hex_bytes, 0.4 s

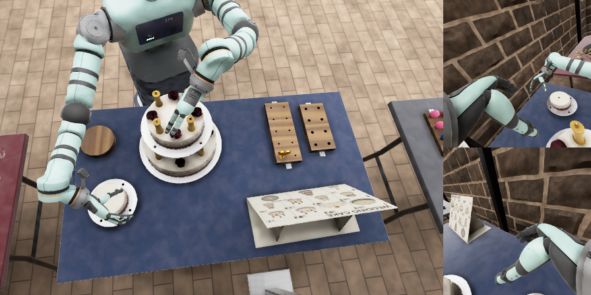R -262 893 185, 67 65 37, 42 8 -90, 77, tips 13 -5 104, 18 84 105, 3 84 105. L -94 684 377, -41 91 -7, 26 19 95, 77, tips 12 5 104, 18 -84 105, 4 -84 106. Base. Camera 1117, 4 92 39, 100 -5 0

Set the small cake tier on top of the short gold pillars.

7FA7FC7FB8008008000BD8008008008008008008008008008077FA8068008008000C48008008008008008008008008005AB31594A
